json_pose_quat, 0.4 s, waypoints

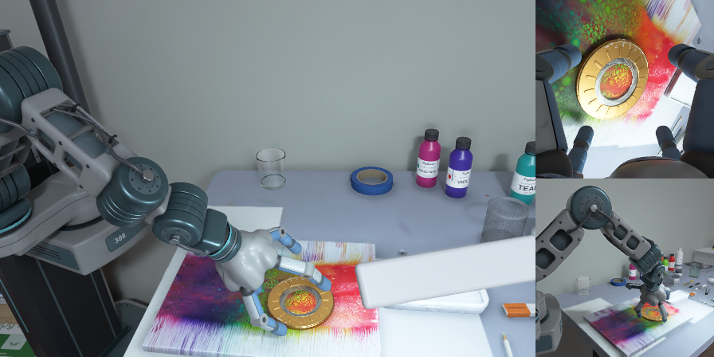R 562 -10 73, 38 45 -81, 91 -2 42, 130, tips 0 -74 157, 75 0 158, 0 75 158, -75 0 158. Camera 824 -513 634, -42 75 -51, 89 44 -8
{"arm": {"position": [0.562, -0.010, 0.073], "rotation": [0.013, -0.642, -0.702, -0.308], "gripper": 0.130, "thumb": [0.000, -0.074, 0.157], "index": [0.075, 0.000, 0.158], "middle": [0.000, 0.075, 0.158], "ring": [-0.075, 0.000, 0.158]}}

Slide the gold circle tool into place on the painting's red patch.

{"arm": {"position": [0.564, -0.006, 0.064], "rotation": [0.012, -0.642, -0.702, -0.309], "thumb": [0.000, -0.075, 0.157]}}
